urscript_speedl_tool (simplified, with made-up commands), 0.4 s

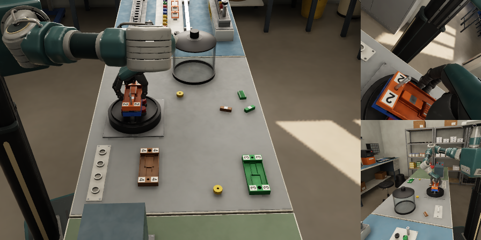R -160 730 988, -1 100 2, -100 -1 -2, 53, tips 15 13 124, 24 81 125, 7 81 125, -10 43 56, -22 42 51. Base. Camera 832, 0 65 76, 100 0 0

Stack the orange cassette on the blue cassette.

speedl(in_tool([0.001, 0.000, 0.017, 0.00, 0.00, 0.00]), a=5)
rq_move(113)
set_thumb([-0.003, -0.058, 0.010])
set_index([0.003, 0.031, 0.003])
set_middle([0.000, 0.031, 0.006])
set_ring([0.000, 0.000, 0.000])
set_little([0.000, 0.000, 0.000])
set_base([0.000, 0.000, 0.000])
